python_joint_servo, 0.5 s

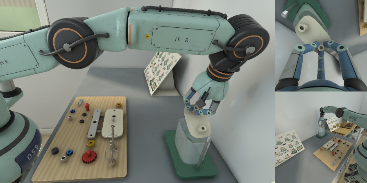R joints 9 61 26 19 92 -119, 683 -29 208, -1 31 -95, -34 89 30, 13, tips 0 -14 147, 12 7 146, -13 8 146. Torso joints 313. Base. Camera 442 -410 492, 9 86 -49, 100 -8 4
arm.servo_j([0.157, 1.068, 0.450, 0.327, 1.599, -2.082])
arm.gripper.move(0.013)
arm.move_thumb(0.000, -0.014, 0.147)
arm.move_index(0.012, 0.007, 0.146)
arm.move_middle(-0.013, 0.008, 0.146)
torso.move(0.313)
base.move(0.000, 0.000, 0.000)

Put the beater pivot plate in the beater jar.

arm.servo_j([0.158, 1.062, 0.493, 0.330, 1.547, -2.041])
arm.gripper.move(0.000)
arm.move_thumb(0.000, -0.004, 0.142)
arm.move_index(0.002, 0.001, 0.141)
arm.move_middle(-0.003, 0.001, 0.140)
